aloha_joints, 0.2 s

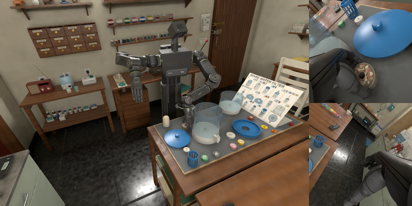R joints 124 58 -116 84 -89 61 -153, 611 -356 1132, 1 0 -100, 100 0 1, 81, tips 13 -10 103, 18 89 104, 3 90 105, -11 90 102, -24 88 86. L joints 66 12 -95 80 40 -67 90, 538 -39 791, -14 -14 -98, -98 -11 16, 71, tips 12 2 105, 20 -81 105, 5 -81 105, -8 -34 56, -18 -33 51. Torso joints 721. Base. Camera 1428 -357 1570, -85 9 -52, 14 99 -7
[1.154, 0.214, -1.654, 1.404, 0.692, -1.170, 1.567, 0.88, 0.012, 0.002, 0.105, 0.020, -0.081, 0.105, 0.005, -0.081, 0.105, -0.008, -0.034, 0.056, -0.018, -0.033, 0.051, 2.161, 1.008, -2.019, 1.471, -1.558, 1.064, -2.675, 1.00, 0.013, -0.010, 0.103, 0.018, 0.089, 0.104, 0.003, 0.090, 0.105, -0.011, 0.090, 0.102, -0.024, 0.088, 0.086, 0.721, 0.000, 0.000, 0.000]

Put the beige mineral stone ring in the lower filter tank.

[1.156, 0.214, -1.657, 1.403, 0.692, -1.168, 1.570, 0.83, 0.012, 0.000, 0.105, 0.020, -0.077, 0.105, 0.005, -0.078, 0.105, -0.008, -0.034, 0.056, -0.018, -0.033, 0.050, 2.161, 1.007, -2.019, 1.470, -1.557, 1.065, -2.676, 1.00, 0.013, -0.010, 0.103, 0.018, 0.089, 0.104, 0.003, 0.090, 0.105, -0.011, 0.090, 0.102, -0.024, 0.088, 0.086, 0.721, 0.000, 0.000, 0.000]
